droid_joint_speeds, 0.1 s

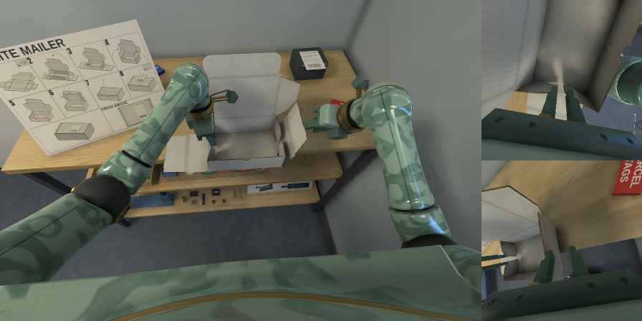R joints 15 22 -4 115 71 -107 58, 484 -237 943, 47 32 -82, -1 -93 -36, 30. L joints 45 2 -37 75 75 -127 -4, 507 47 891, 2 -11 -99, -100 -4 -1, 17. Torso joints 385. Base. Camera 116 -6 1406, 51 -4 -86, -8 -100 0

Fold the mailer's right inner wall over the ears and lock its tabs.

[0.16, -0.26, -0.41, 0.01, -0.34, -0.20, 0.34, 0.36, 0.01, 0.00, 0.01, 0.02, 0.02, -0.03, 0.02, 0.83, -0.006, 0.000, 0.000, 0.00]
